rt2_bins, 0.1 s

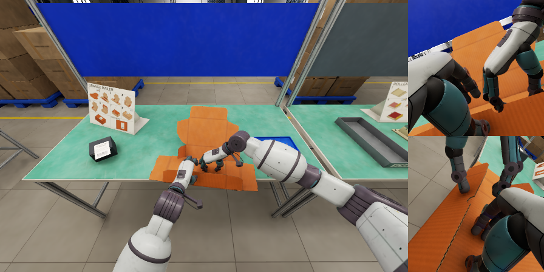R 578 -42 23, 1 1 -100, 10 99 1, 38, tips 20 30 152, 30 88 154, 5 89 155. L 537 47 75, 50 -24 -83, -86 -2 -52, 43, tips 24 -27 153, 30 -91 154, 6 -91 155. Base. Head 0 45. Camera 169 0 691, 71 0 -71, 0 -100 0

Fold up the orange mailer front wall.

0 128 128 128 128 128 128 168 128 128 128 128 128 128 128 128 128 126 130 129 130 129 124 173 128 128 128 128 128 128 128 128 128 128 128 128 128 128
